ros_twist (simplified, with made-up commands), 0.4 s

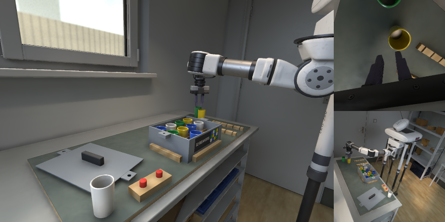R 669 -415 125, -3 -1 -100, -88 -47 3, 24. Base. Camera 423 621 315, 40 -89 -22, -91 -42 4

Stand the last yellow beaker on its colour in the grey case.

twist: {linear: {x: 0.001, y: -0.044, z: -0.012}, angular: {x: -0.01, y: 0.02, z: 0.01}}
gripper: {position: 0.024}
cmd_vel: {linear: {x: 0.000, y: 0.000}, angular: {z: 0.000}}
